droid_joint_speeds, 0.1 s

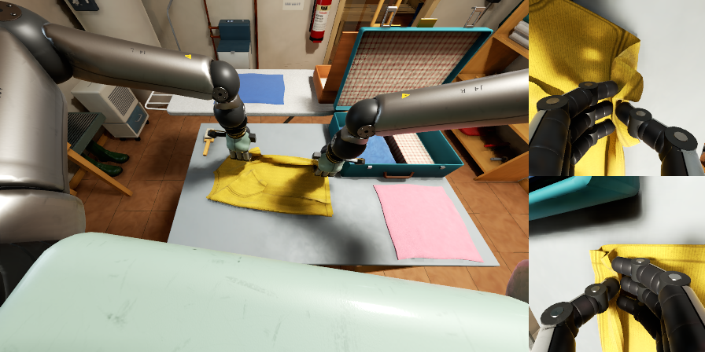R joints 110 31 -125 120 -59 -19 -7, 525 -148 42, 37 1 -93, -93 -3 -37, 0, tips 0 -6 143, 23 4 145, 0 11 147, -23 6 145. L joints 106 33 -113 115 -69 -8 -13, 528 142 70, 26 0 -97, 97 -5 26, 1, tips 0 8 142, 23 -8 145, 0 -11 146, -23 -8 144. Torso joints 706. Base. Head 8 58. Camera 123 10 577, 52 7 -85, 14 -99 0

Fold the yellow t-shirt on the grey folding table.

[-0.02, -0.01, -0.05, 0.19, -0.01, -0.40, 0.17, 1.00, 0.000, 0.000, 0.000, 0.000, 0.000, 0.000, 0.000, 0.000, 0.000, 0.000, 0.000, 0.000, 0.00, -0.08, -0.02, 0.31, -0.14, -0.38, 0.69, 1.00, 0.000, 0.000, 0.000, 0.000, 0.000, 0.000, 0.000, 0.000, 0.000, 0.000, 0.000, 0.000, 0.000, 0.000, 0.000, 0.00, 0.00, 0.00]
